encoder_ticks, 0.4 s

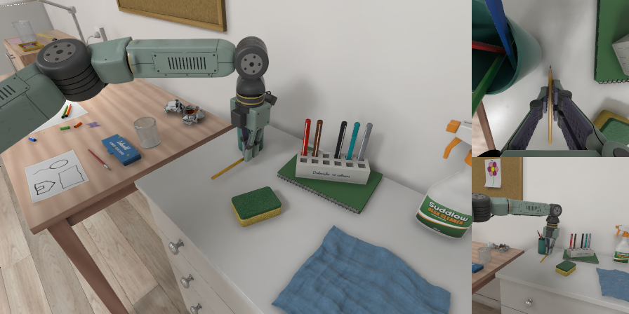R joints 31 108 103 61 71 91 -45, 552 -556 43, 5 5 -100, -70 -71 -7, 7. Torso joints 570. Camera -19 -568 461, 79 7 -61, 4 -100 -5
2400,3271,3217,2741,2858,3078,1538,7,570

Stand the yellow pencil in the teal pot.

2376,3314,3194,2793,2892,3025,1563,5,570
